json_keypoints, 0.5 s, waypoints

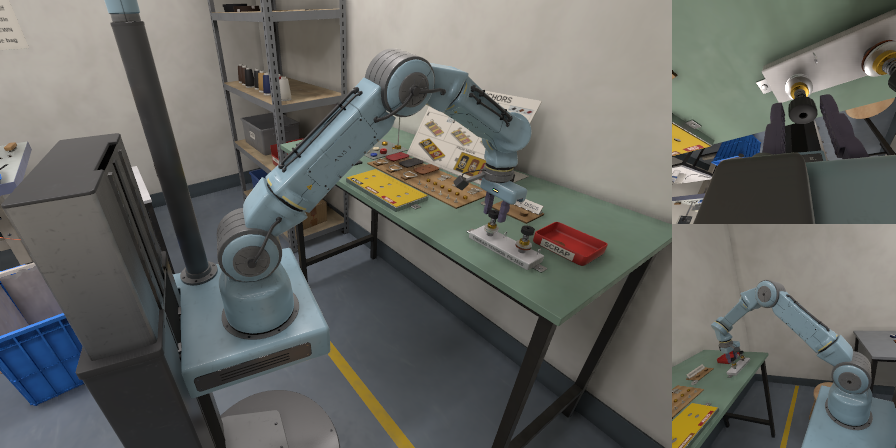R 657 6 934, 0 0 -100, 4 -100 0, 36. Base. Camera 24 -607 1386, 29 81 -52, 93 -36 -3
{"arm": {"points": [657.1, 6.1, 1054.0, 656.0, 33.9, 934.0, 658.1, -22.3, 934.1]}, "base": [0.0, 0.0, 0.000]}

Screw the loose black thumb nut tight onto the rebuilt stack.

{"arm": {"points": [641.4, -3.8, 1054.0, 615.9, 7.1, 933.9, 667.1, -16.2, 934.1]}, "base": [0.1, 0.0, 0.000]}
